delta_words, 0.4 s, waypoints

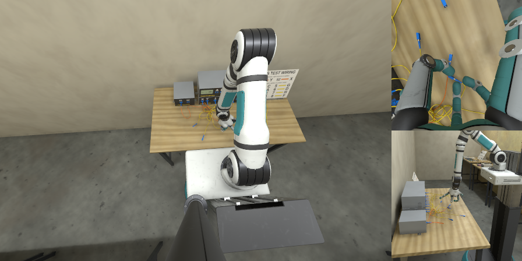R 244 876 440, 36 93 7, -90 37 -25, 24, tips 0 -20 133, 113 -36 129, 12 16 133, -12 16 132, -112 -36 130. Base. Camera 950, 0 91 41, 100 0 0

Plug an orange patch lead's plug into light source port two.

R left 25 down 17 away 19 tipnear 1 ccw 25 tipleft 3t500500500i500500500m501500500r500500501l498499498
